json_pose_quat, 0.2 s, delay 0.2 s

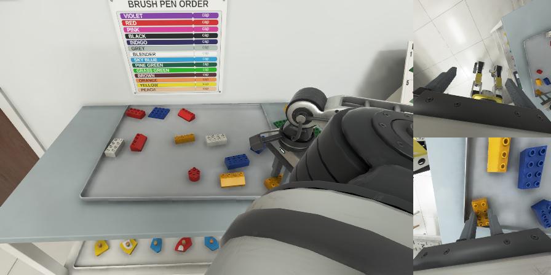R 134 -436 35, 0 0 -100, 85 -53 0, 25. L 374 153 388, 0 0 -100, 0 -100 0, 110. Base. Head -53 41. Camera 91 -68 446, 46 -61 -65, -80 -60 0
{"right": {"position": [0.134, -0.436, 0.035], "rotation": [0.002, 0.874, 0.486, -0.001], "gripper": 0.025}, "left": {"position": [0.374, 0.153, 0.388], "rotation": [0.000, 1.000, 0.001, 0.001], "gripper": 0.110}, "base": [0.000, 0.000, 0.000], "head": [-0.928, 0.709]}

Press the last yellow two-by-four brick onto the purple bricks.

{"right": {"position": [0.137, -0.451, 0.065], "rotation": [0.000, 0.891, 0.453, -0.001], "gripper": 0.013}, "head": [-0.927, 0.708]}
